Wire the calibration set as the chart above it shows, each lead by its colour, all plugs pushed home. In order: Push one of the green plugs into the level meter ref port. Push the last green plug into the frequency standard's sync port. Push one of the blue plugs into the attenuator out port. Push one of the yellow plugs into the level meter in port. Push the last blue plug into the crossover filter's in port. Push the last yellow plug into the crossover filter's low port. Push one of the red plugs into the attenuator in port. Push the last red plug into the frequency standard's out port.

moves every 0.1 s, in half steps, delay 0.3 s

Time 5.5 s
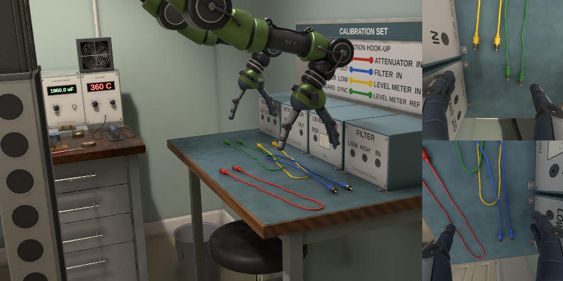C514 R558581551500600500597500525126t500425646i512574647m488574647e496494535 L531581658500600500403500475126t500575645i512426647m488426647e468495642

R496498499 L496498499
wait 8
R497498500500500497500 L497498500500500497500t500499500i500501500m500501500
R501506499503500489500 L496508499504500484500t500491500i500509500m500509500
R504514499507500479500 L493516499508500469500t500488500i500512500m500512500
R497518492508502469500 L483520494513498459500t500489500i500511500m500511500
R484516487511502463500 L470514490514492455500t500489500i500511500m500511500
R462508479510502462500 L442504485511480460500t500489500i500511500m500511500
R443496472511502463500 L415496481507468470500t500489500i500511500m500511500
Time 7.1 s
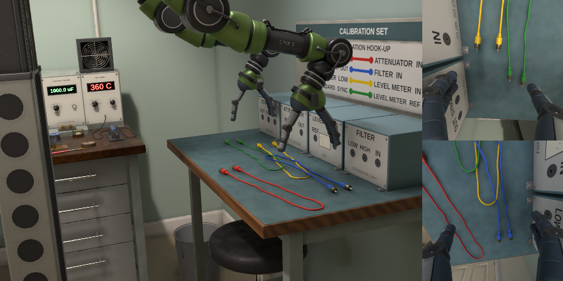C514 R559582551506600501597494525126t500425646i512574647m488574647e491499533 L531583658509600502404509475113t500566646i512436647m488436647e459503639

R421484466510504465500 L392492478501458479500t500489500i500511500m500511500
R404474461508504466500 L381490475497454483500t500489498i500511497m500511497
R387464458507504470500 L374490474494452486500t500489494i500511493m500511493
R374458454507504473500 L371490474493450490500t500488488i500512487m500512487
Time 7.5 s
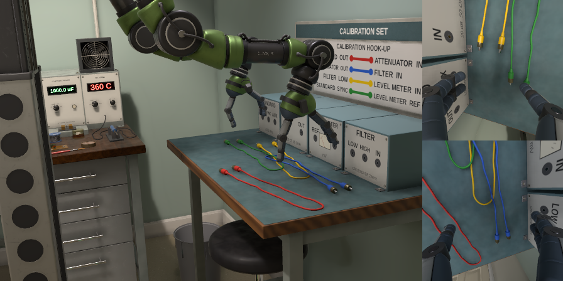C514 R553583547527596507593472523126t500425646i512574647m488574647e471513527 L521583656528595510412530464085t500552646i512450647m488450647e437515634

R365456454506504477500 L368488474491450494500t500488485i500512486m500512486
R363458454504504482500 L368488474490448499500t500489489i500511490m500511490
R361464455 L367488472487448501500t500489494i500511495m500511495
R360474457 L367490472487450504500t500490498i500510499m500510499
